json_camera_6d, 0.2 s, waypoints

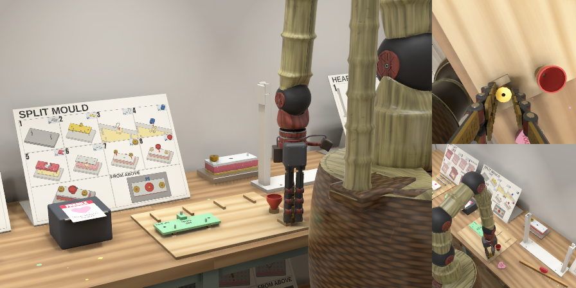R 183 162 1557, 2 97 26, -7 -26 96, 25. Camera 604, -1 -96 -26
{"arm": {"position": [0.183, 0.162, 1.557], "rotation": [-0.998, 0.034, -0.060, -0.067, -0.255, 0.964], "gripper": 0.025}}

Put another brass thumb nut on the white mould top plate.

{"arm": {"position": [0.182, 0.149, 1.555], "rotation": [-0.998, 0.034, -0.060, -0.067, -0.255, 0.965], "gripper": 0.012}}
